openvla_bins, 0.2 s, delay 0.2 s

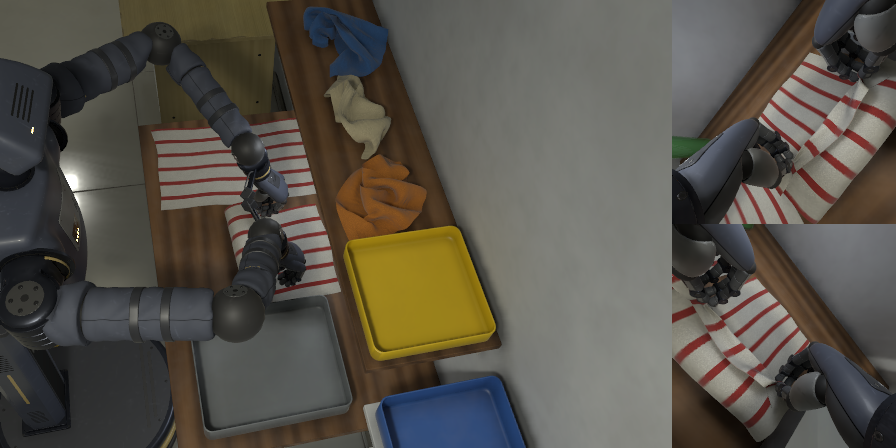R -142 114 1687, -38 61 69, 80 -17 58, 0, tips 16 45 122, 22 57 125, 4 57 125, -13 53 122, -27 55 109. L -182 -34 1775, -42 48 77, -91 -25 -34, 0, tips 16 -44 122, 22 -55 125, 4 -54 124, -13 -51 121, -27 -53 109. Base. Camera 2424, 12 -53 -84

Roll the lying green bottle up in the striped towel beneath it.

132 133 137 127 126 129 0 128 128 128 128 128 128 128 128 128 128 128 128 128 128 128 131 133 137 129 126 129 0 128 128 128 128 128 128 128 128 128 128 128 128 128 128 128 128 128 128
